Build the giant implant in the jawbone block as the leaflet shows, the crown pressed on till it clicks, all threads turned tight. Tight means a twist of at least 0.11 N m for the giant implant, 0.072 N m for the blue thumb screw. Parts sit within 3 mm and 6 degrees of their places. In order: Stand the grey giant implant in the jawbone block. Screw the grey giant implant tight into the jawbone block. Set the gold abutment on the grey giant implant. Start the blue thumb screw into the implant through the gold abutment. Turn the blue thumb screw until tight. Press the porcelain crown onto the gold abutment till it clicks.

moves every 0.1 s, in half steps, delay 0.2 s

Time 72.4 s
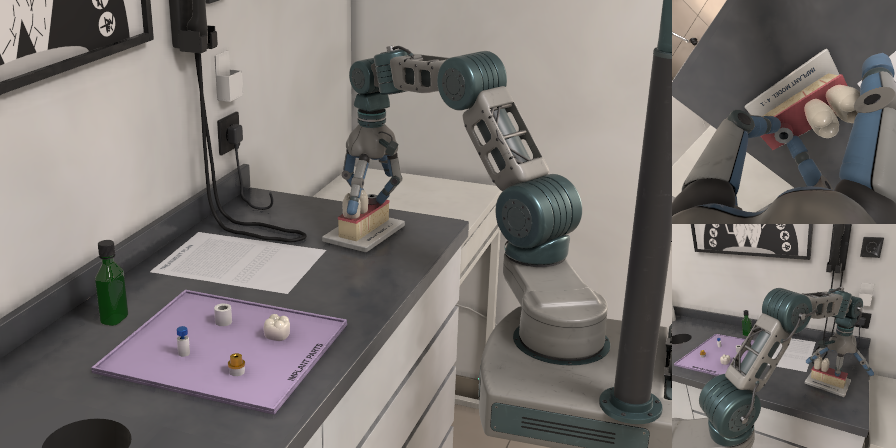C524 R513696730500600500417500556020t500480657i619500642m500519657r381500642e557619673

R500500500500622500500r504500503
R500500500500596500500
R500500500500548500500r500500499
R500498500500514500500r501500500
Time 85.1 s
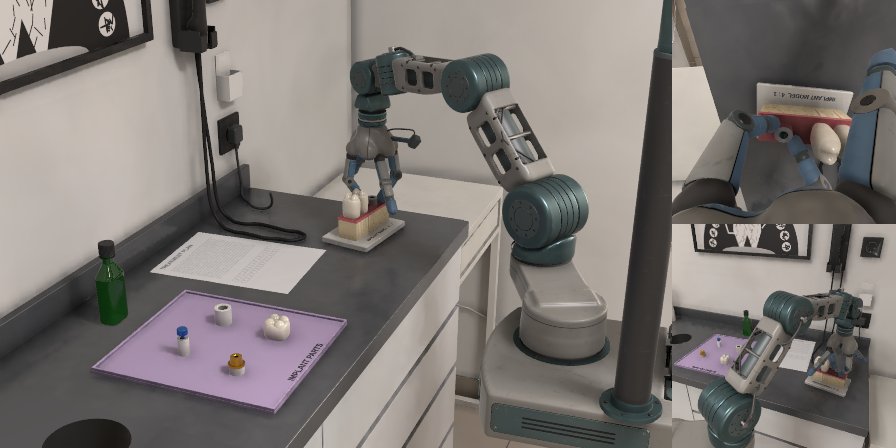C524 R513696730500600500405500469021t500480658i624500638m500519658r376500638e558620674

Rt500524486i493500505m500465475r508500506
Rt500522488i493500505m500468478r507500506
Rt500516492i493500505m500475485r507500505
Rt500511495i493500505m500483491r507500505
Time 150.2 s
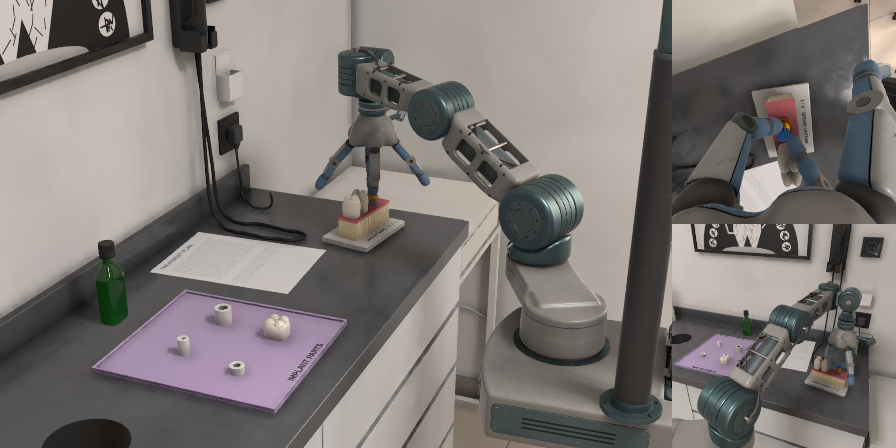C524 R514690730500600500507500400014t500484658i612500647m500517657r388500648e544634677

R500498500500452500500t500496500m500504500
R500496500500416500500t500497500m500502500e528496496
R501494501500396500500i505500497m500501500r495500496
R501496501500392500500i508500494r491500494
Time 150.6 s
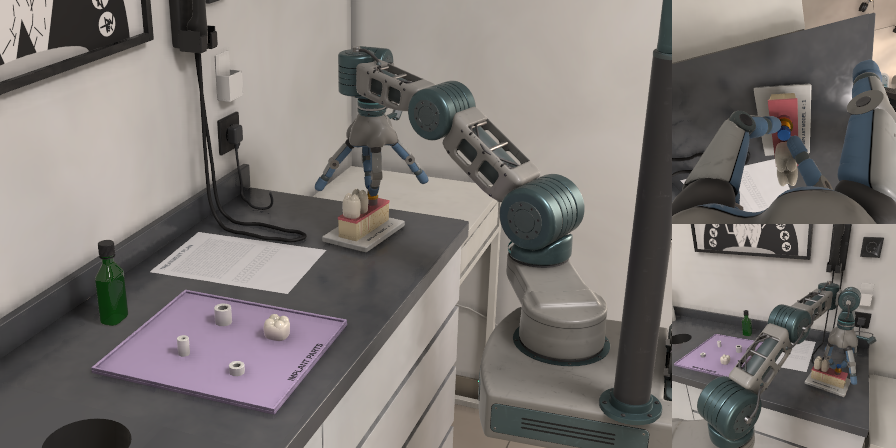C524 R513690730500600500531500405022t500480658i612500647m500521658r388500648e546633676

R500500500500392500500i509500493r491500493
R500500500499394501500i507500494r492500494
R501500501499394501500t500500499
R500502500499392501500r497500497
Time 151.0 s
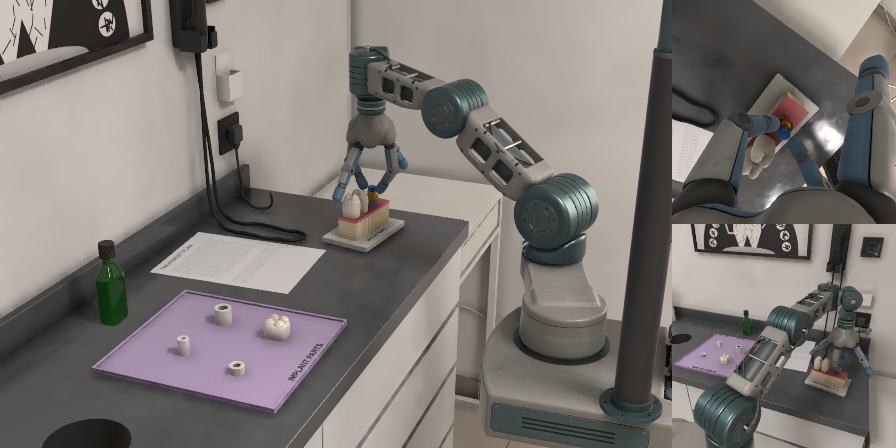C524 R513690730501600500589499455023t500479658i620500642m500521658r380500642e552633676

R500504500499392501500i502500498
R500502500500400503500i501500499
R500500503500438503500
R500498500500478500500
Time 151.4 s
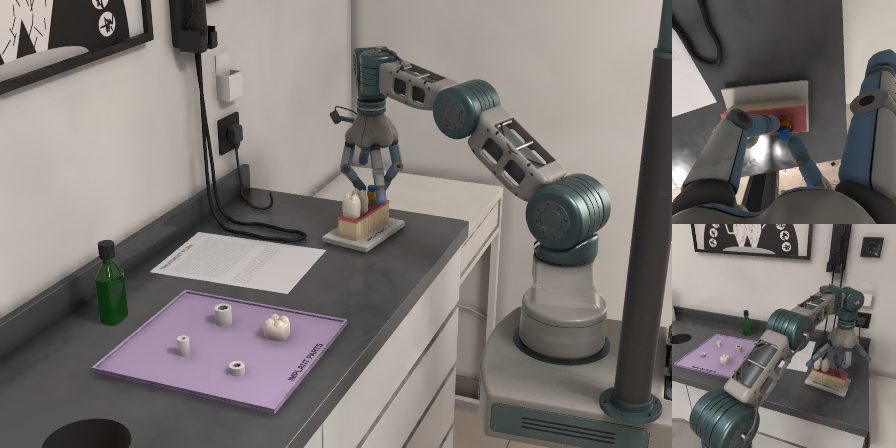C524 R514690730501600500595499532023t500479657i623500639m500521658r376500639e557633676

R500500500500498500500
hold
hold
hold
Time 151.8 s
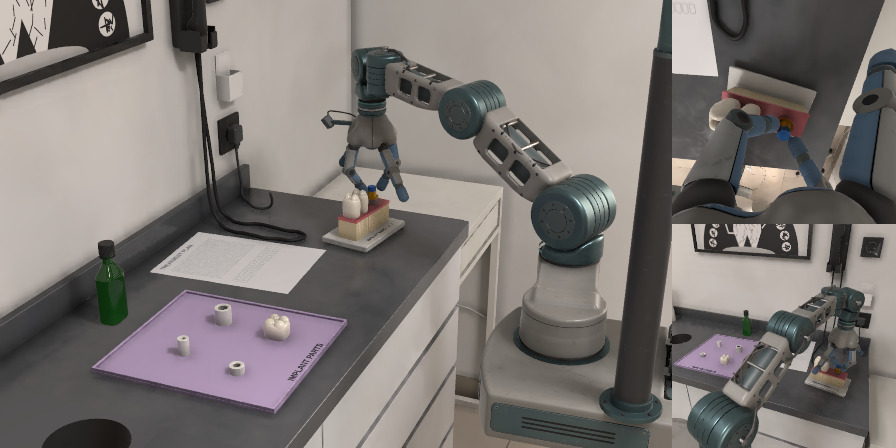C524 R514690730500600500587500549023t500479657i624500638m500521658r376500638e558634676

R497500500t500504500m500495500
hold
Rt500504500m500495500
Rt500504500m500494500
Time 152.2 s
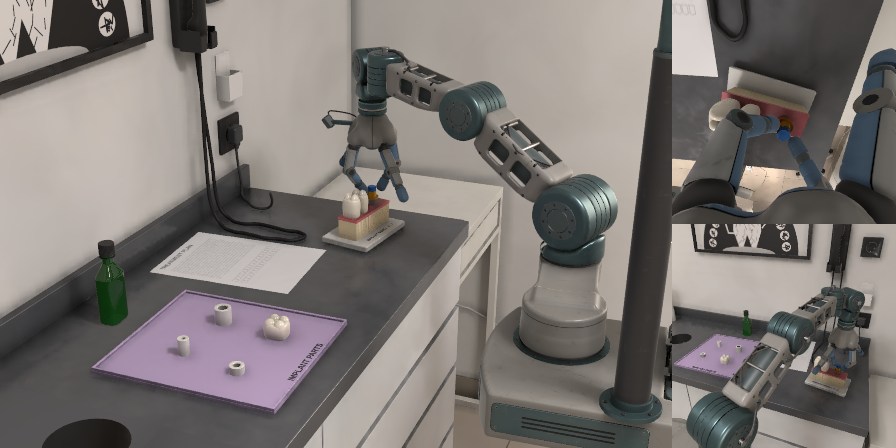C524 R514690730500600500587500549019t500481657i624500638m500519658r376500638e558634676

Rt500501500m500498499
Rt500508496i497500502m500487493r501500501
Rt500515491i494500505m500476485r504500504
Rt500520487i493500506m500469478r507500506
Ri493500505r507500506
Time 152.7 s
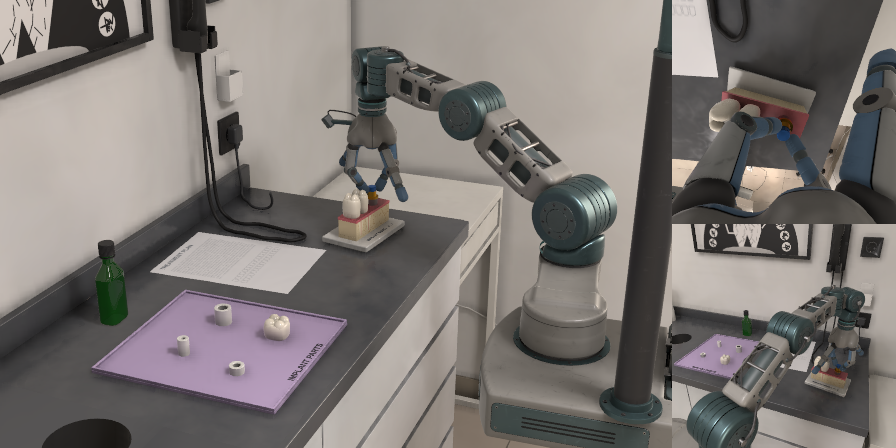C524 R514690730500600500587500548013t500484657i622500640m500515657r377500639e558634676

Rt500519489i493500505m500469479r507500506
Ri493500505r507500505
Ri493500505r507500505
Ri493500505r506500504
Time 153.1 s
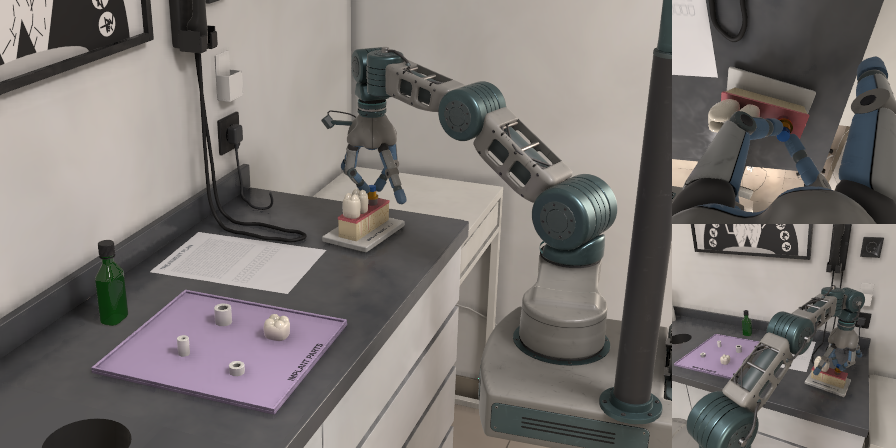C524 R514690730500600500587500548011t500484656i614500646m500514657r385500646e558634676

Ri493500504r507500504
Ri493500504r506500504
Ri492500504r506500503
Ri493500504r505500503
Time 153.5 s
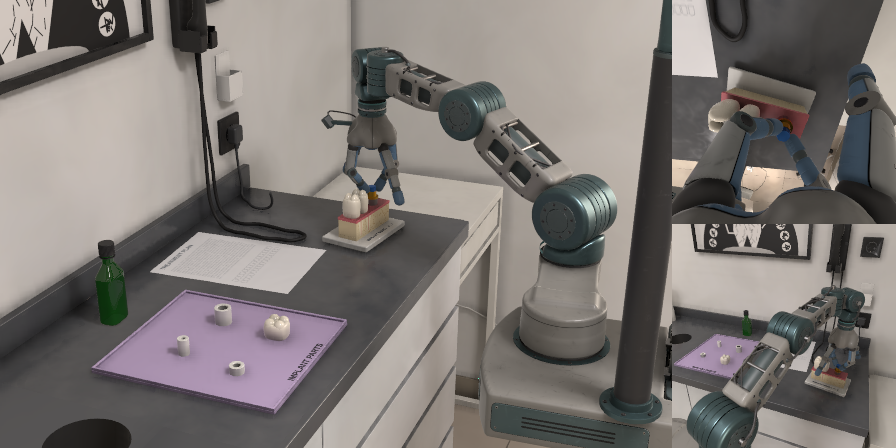C524 R514690730500600500587500548011t500484656i606500652m500514657r393500651e558634676

R500496500
Rr504500502
hold
hold
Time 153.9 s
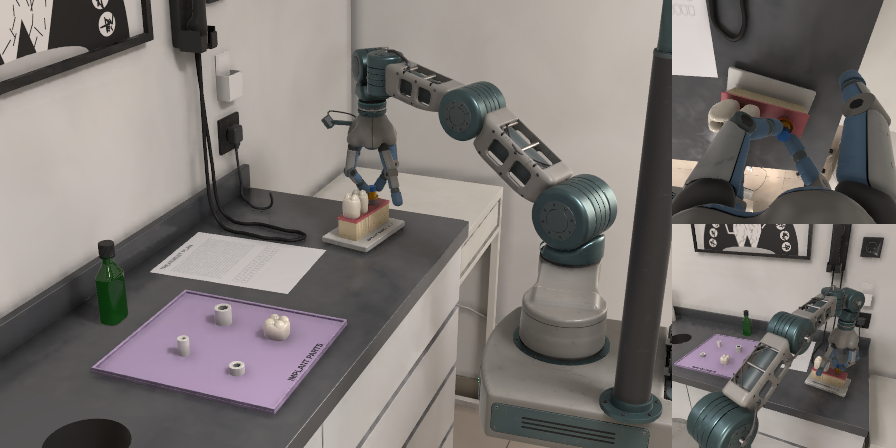C524 R514690730500600500587500548011t500484656i598500656m500514657r399500655e558634676

Rt500518490i510500494r491500495
Ri513500493r487500493
Ri513500493r488500493
Ri512500492r492500495
Ri506500495r496500497
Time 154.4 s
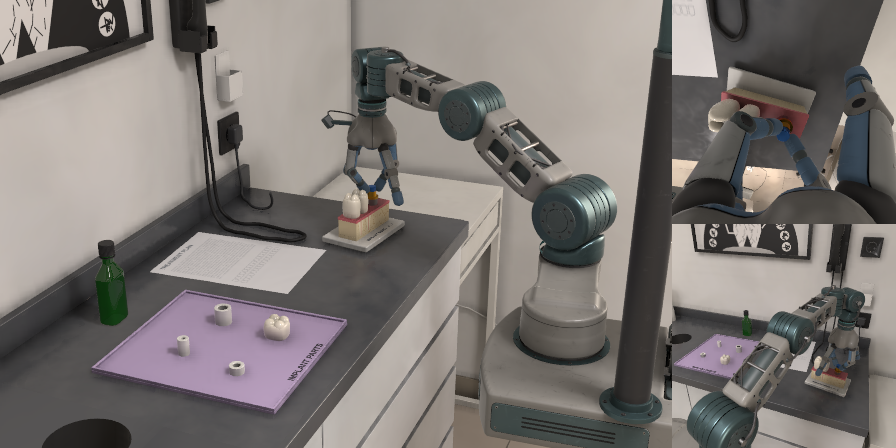C524 R514690730500600500587500548011t500484656i609500650m500514657r389500649e558634676

Ri504500496r496500497
Ri504500496r496500496
Ri508500493r496500496
hold
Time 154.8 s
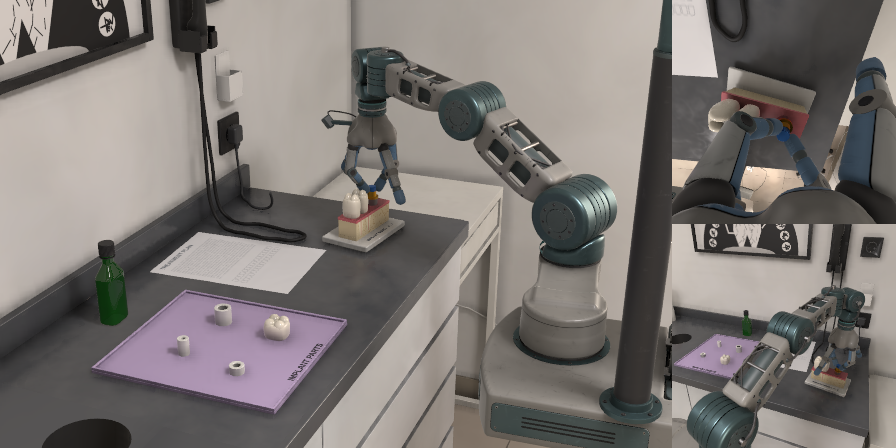C524 R514690730500600500587500548011t500484656i616500644m500514657r385500646e558634676

R499496499
hold
hold
R499496499500514500500
R500496500500528500500e504500501
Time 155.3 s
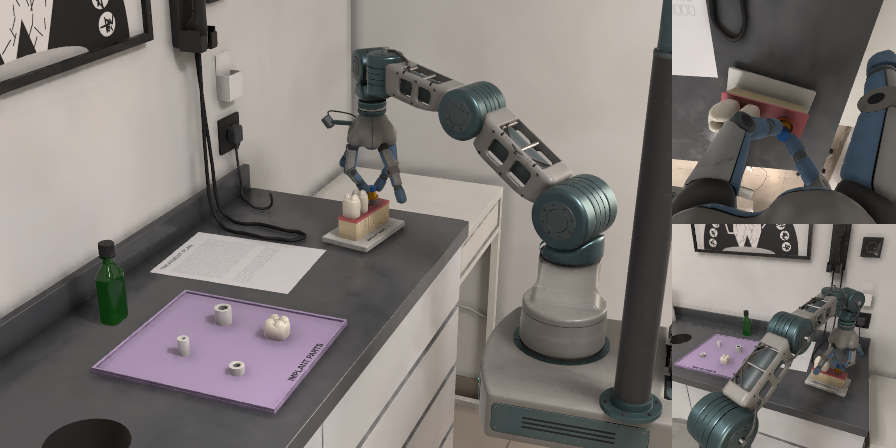C524 R514690730500600500588500548011t500484656i623500639m500514657r382500643e558634676

R501496499500536500500
R501496499500536500500
R499496499500536500500
R499496499500536500500
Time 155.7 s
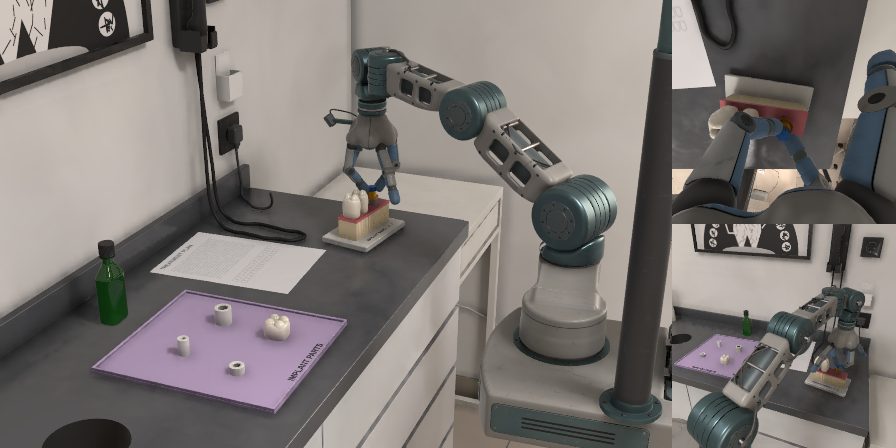C524 R514690730500600500595500530011t500484656i623500639m500514657r382500643e558634676

R499496499500536500500
R499496499500536500500
R500496497500536500500
R500496497500536500500
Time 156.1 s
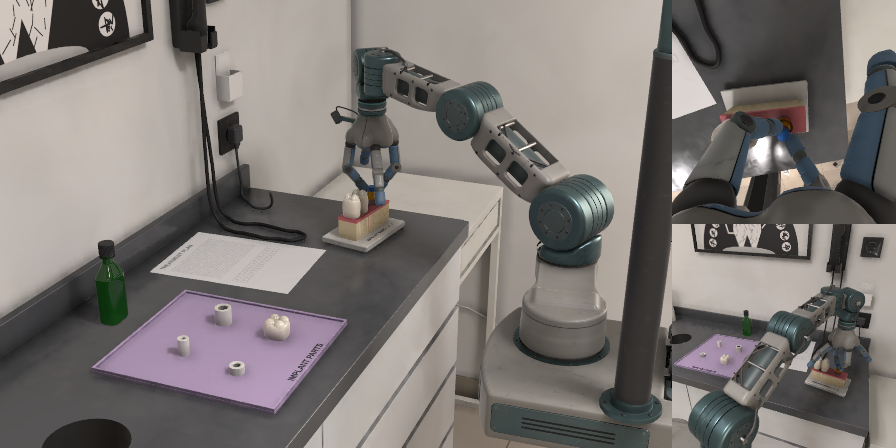C524 R514690730500600500600500505011t500484656i623500639m500514657r382500643e556634676

R499496499500528500500
R499496499500518500500
R499496499503512500500
R500500500500496500500
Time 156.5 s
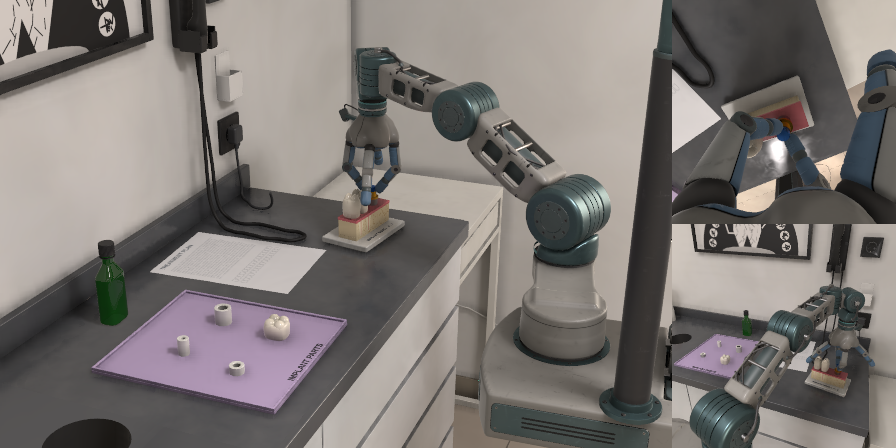C524 R514690730500600499599500483011t500484656i623500639m500514657r382500643e555634676

hold
hold
hold
hold
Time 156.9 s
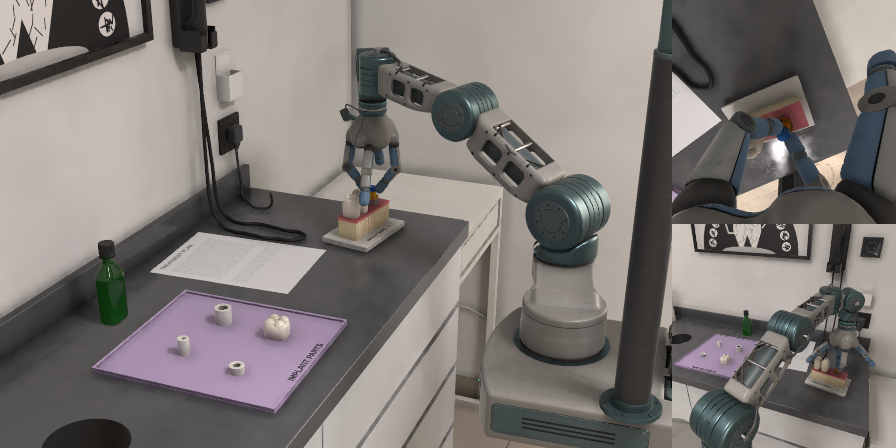C524 R514690730500600499599500484011t500484656i623500639m500514657r382500643e555634676

R499498499t500511495i502500498m500480489r495500496
R499496499t500502499i501500500m500497498r499500499
Rt500498500i499500500m500502500r501500501
R500494500t500496500i499500501m500503500
R501490499t500492500m500508499r501500501
R501484499t500479500m500522499r497500498
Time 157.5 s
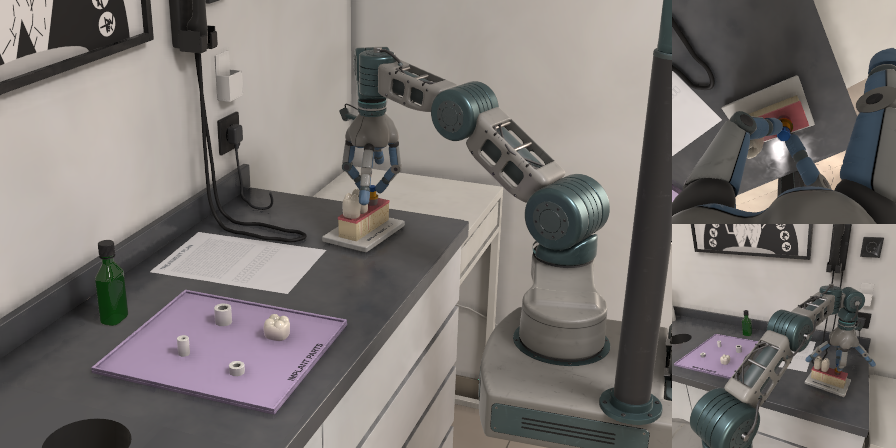C524 R513690730500600499599500484016t500483657i623500639m500517658r381500642e555634676

R500470500t500477501i501500500m500526500r496500497
R499456501m500520500r496500497
R500452500t500492500m500510500r497500498
R500456497t500497500
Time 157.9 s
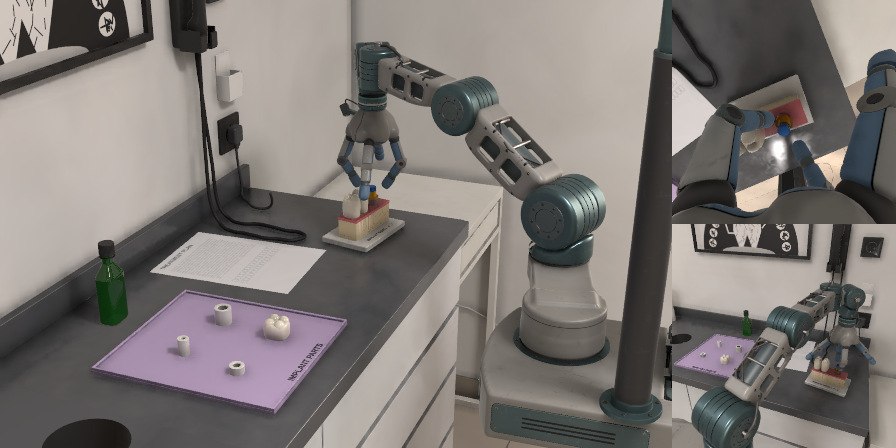C524 R514685730500600499599500484058t500461657i624500638m500538657r378500640e554628675

R501468499r499500499
R500480500
R500492500
hold
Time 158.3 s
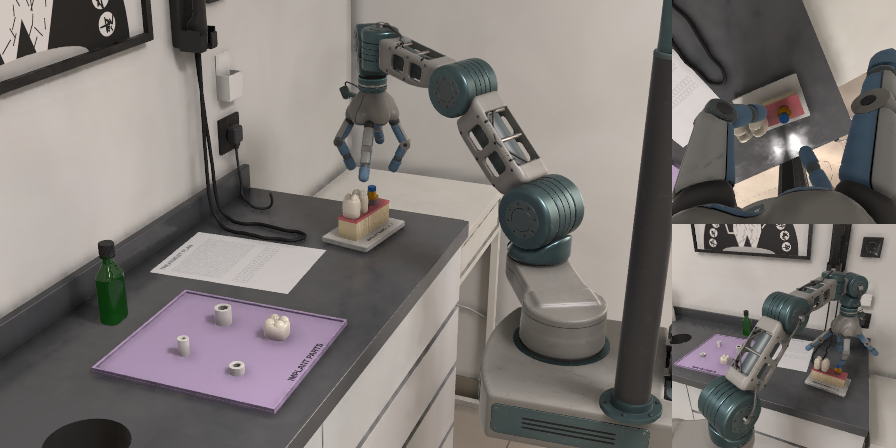C524 R514677730500600499599500484069t500456657i624500638m500544657r376500638e552621672

hold
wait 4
R500502503
hold
R500500500
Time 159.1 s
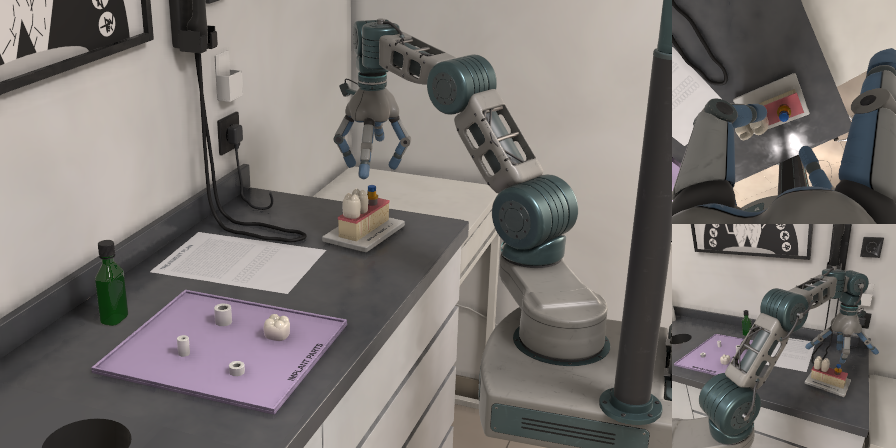C524 R514676730500600499599500484069t500456657i624500638m500544657r376500638e552620672

hold
hold
R499500499500498500500
R490500493500492500500
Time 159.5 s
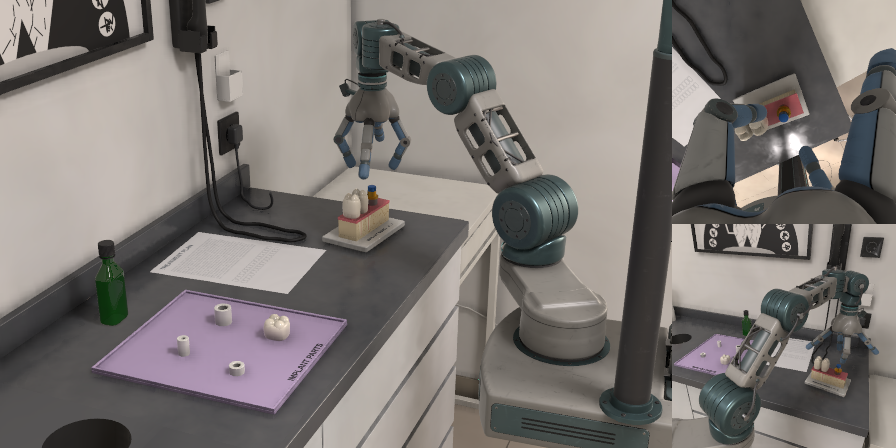C524 R514677730500600499599500484069t500456657i624500638m500544657r376500638e552621672

R474500482501478499500
R456502466503462497500
R438504447501446496500
R424504432501430496500
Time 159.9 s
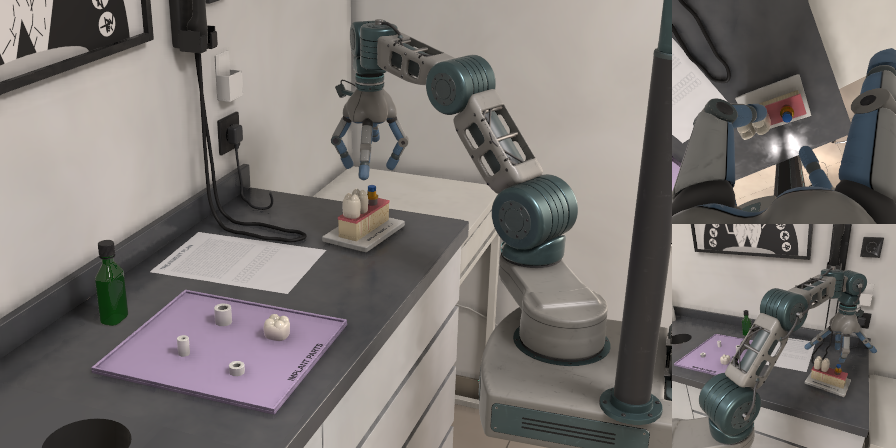C524 R510677727501600500600499495069t500456657i624500638m500544657r376500638e550619669

R413508414501416496500
R407510394501406496500e452476430
R406512375501396496500e453472418
R406514356500388494500e458472409
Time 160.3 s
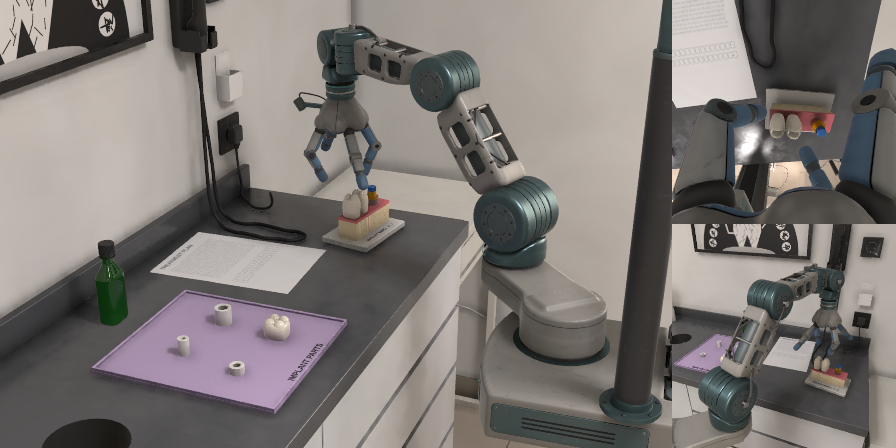C524 R494678712503600502588496547069t500456657i624500638m500544657r376500638e540614658

R414516342498384496500e464474403
R427518332497382497500e473474398
R441522323497382497500e485478397
R457524321496384496500e493480400
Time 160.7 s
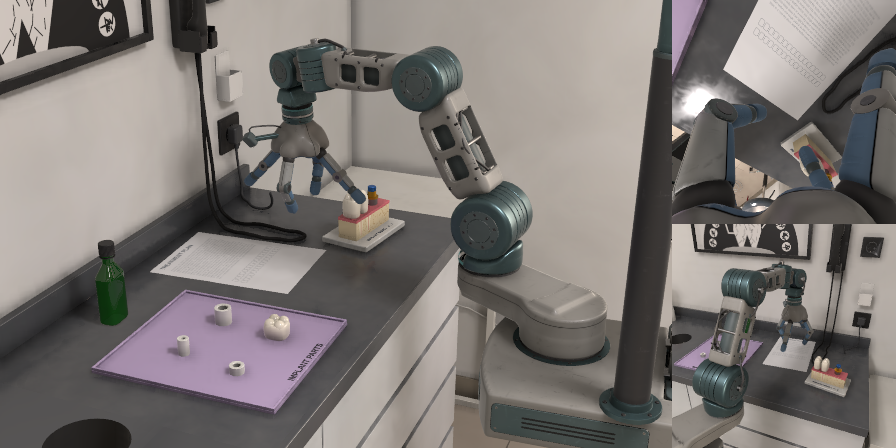C524 R475682681503600505525495597069t500456657i624500638m500544657r376500638e533609637

R471524326494390497500e501484406
R486524334493398499500e508486413
R499522349494410500500e516488423
R507520369494422500500e518490435
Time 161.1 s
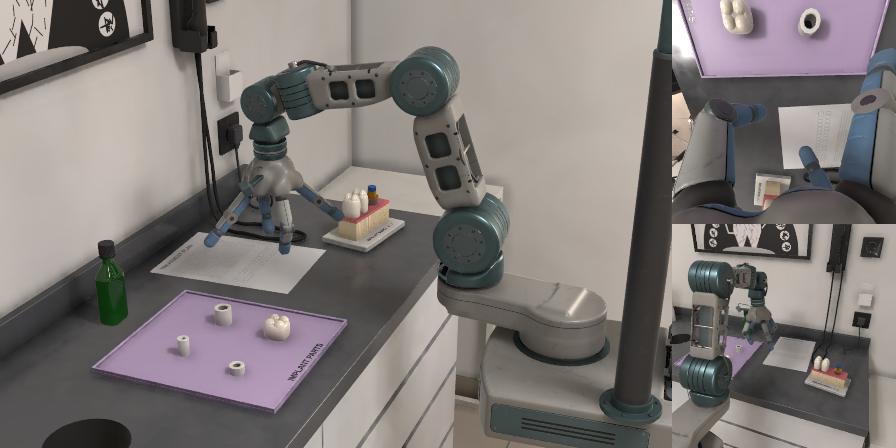C524 R467687644501600504446497584069t500456657i624500638m500544657r376500638e533605617

R511518392494434500500e516494447
R514514416496450499500e515496460
R511508443497466500500e511498472
R508504470497482500500
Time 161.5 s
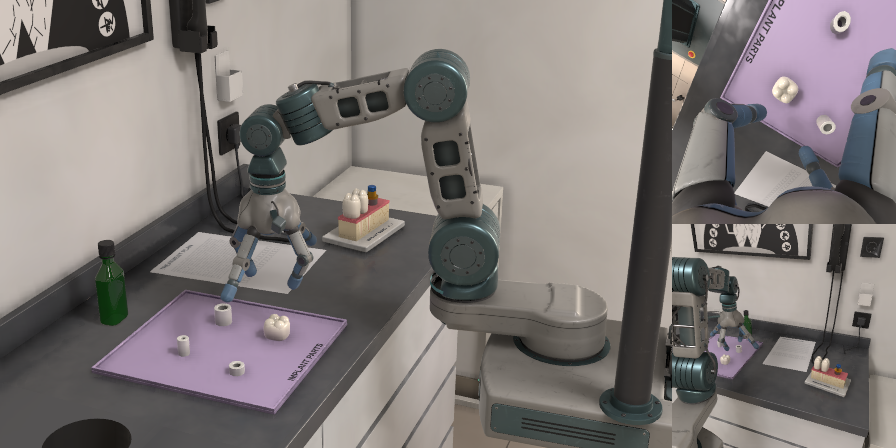C524 R468691618500600501410499543069t500456657i624500638m500544657r376500638e536603605

hold
hold
R499508501t500502500m500498500
R500514500t500505500m500495500
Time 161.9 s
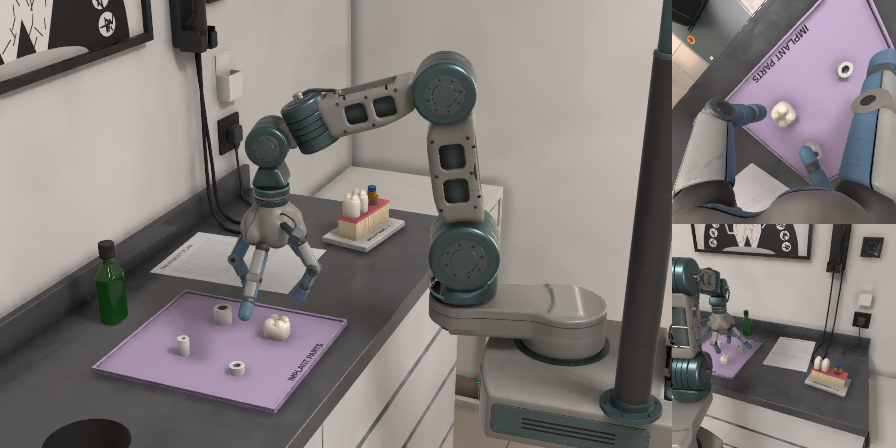C524 R470692612500600500405500532069t500456657i624500638m500544657r376500638e538603604

R500524500
R500532500t500505500m500495500
R500540500t500505500m500496500
R500542500500502497500t500505500m500496500
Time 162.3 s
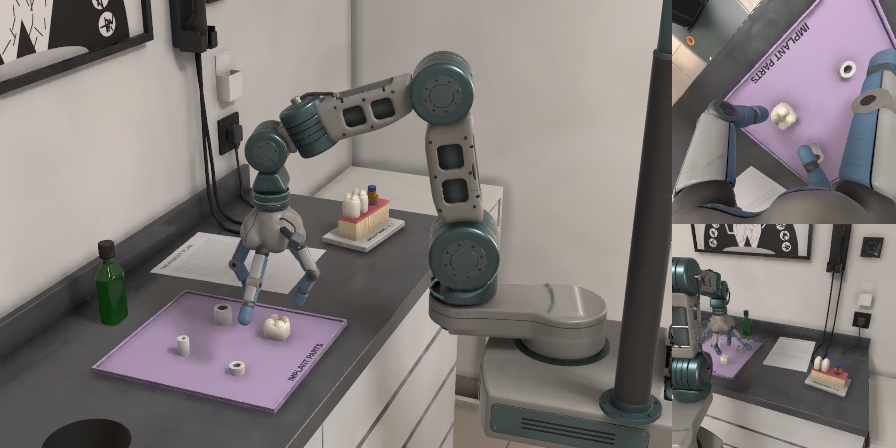C524 R469696612500600500405500532060t500461657i624500638m500540657r376500638e536604604

R500540500t500505500m500496500
R500538500500500500500t500505500m500496500
R501528501t500505500m500496500
R501518501t500505500m500496500
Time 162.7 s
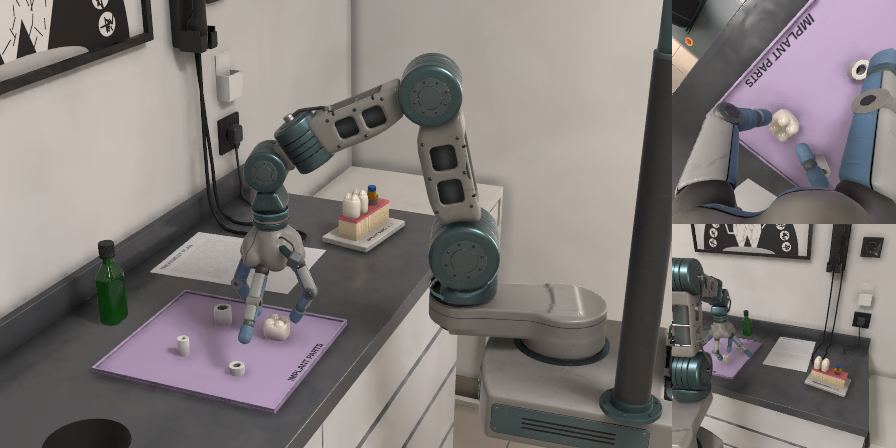C524 R469704612501600500406501533049t500467657i624500638m500535657r376500638e531605604

Rt500505500m500496500
R500502500t500505500m500496500
Rt500501500m500500501
Rt500512494i498500501m500481492r501500501
